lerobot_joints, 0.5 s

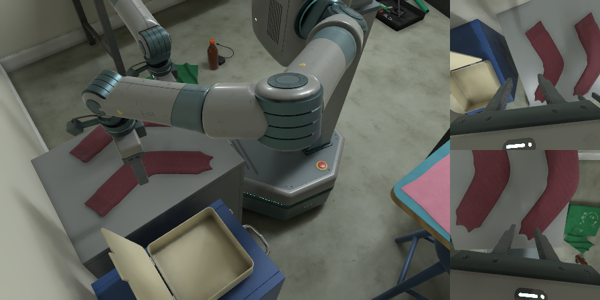R joints 94 15 -102 114 -91 81 -85, 478 5 66, 0 -4 -100, 6 -100 4, 50. L joints 115 42 -118 97 109 -77 51, 629 271 177, -1 -2 -100, 4 -100 2, 67. Torso joints 477. Base. Camera 618 797 893, -23 -55 -81, -91 41 -2
{"right_j1.pos": 93.7, "right_j2.pos": 14.8, "right_j3.pos": -101.6, "right_j4.pos": 114.0, "right_j5.pos": -91.2, "right_j6.pos": 81.0, "right_j7.pos": -84.7, "right_grip.pos": 39, "left_j1.pos": 115.1, "left_j2.pos": 41.6, "left_j3.pos": -118.2, "left_j4.pos": 96.6, "left_j5.pos": 108.5, "left_j6.pos": -76.7, "left_j7.pos": 50.7, "left_grip.pos": 52, "t1.pos": 476.6, "forward.pos": 0.0, "left.pos": 0.0, "turn_left.pos": 0.0}

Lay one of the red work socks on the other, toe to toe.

{"right_j1.pos": 93.6, "right_j2.pos": 14.8, "right_j3.pos": -101.6, "right_j4.pos": 114.0, "right_j5.pos": -91.2, "right_j6.pos": 81.0, "right_j7.pos": -84.8, "right_grip.pos": 39, "left_j1.pos": 106.4, "left_j2.pos": 21.7, "left_j3.pos": -115.3, "left_j4.pos": 77.6, "left_j5.pos": 110.3, "left_j6.pos": -73.5, "left_j7.pos": 53.2, "left_grip.pos": 41, "t1.pos": 476.9, "forward.pos": 0.0, "left.pos": 0.0, "turn_left.pos": 0.0}
